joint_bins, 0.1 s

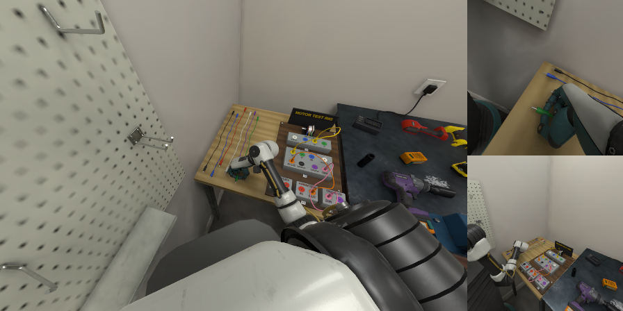R joints 3 14 106 51 -89 -35, 385 -177 -5, -21 18 -96, 64 77 0, 0, tips 18 35 105, 19 55 107, 7 44 63, -10 41 57, -22 42 51. Torso joints 422. Base. Head -22 53. Camera 61 -31 666, 55 -22 -81, -37 -93 0

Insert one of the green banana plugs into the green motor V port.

128 132 135 128 127 136 1 129 130 126 129 126 126 128 128 128 128 130 127 128 128 128 128 128 128 128 128 128
